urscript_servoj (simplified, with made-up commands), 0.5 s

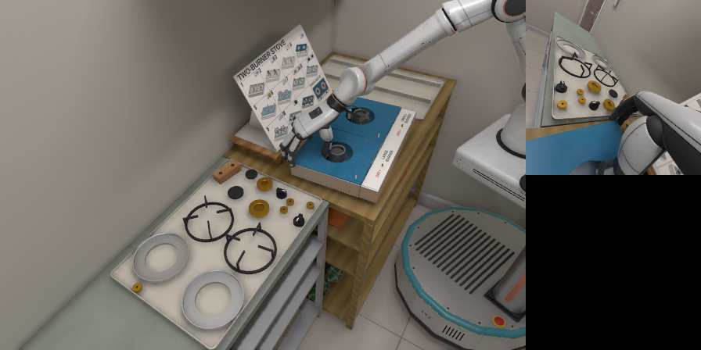R joints -49 30 100 51 18 -73, 465 571 74, 5 9 -99, 38 92 10, 92, tips 21 10 177, 34 121 178, 8 123 178, -14 61 80, -31 59 72. Torso joints 494. Base. Camera -246 1172 942, 61 -36 -71, -58 -81 -8
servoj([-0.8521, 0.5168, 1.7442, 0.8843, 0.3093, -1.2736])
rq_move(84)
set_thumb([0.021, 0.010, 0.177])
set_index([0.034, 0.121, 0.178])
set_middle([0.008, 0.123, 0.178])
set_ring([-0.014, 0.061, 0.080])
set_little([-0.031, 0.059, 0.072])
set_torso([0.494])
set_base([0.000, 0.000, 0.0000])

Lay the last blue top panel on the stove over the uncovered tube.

servoj([-0.8519, 0.5191, 1.7383, 0.8400, 0.3173, -1.2347])
rq_move(67)
set_thumb([0.021, 0.005, 0.177])
set_index([0.034, 0.127, 0.178])
set_middle([0.009, 0.128, 0.178])
set_ring([-0.014, 0.060, 0.082])
set_little([-0.030, 0.058, 0.074])
set_base([0.000, 0.000, -0.0001])
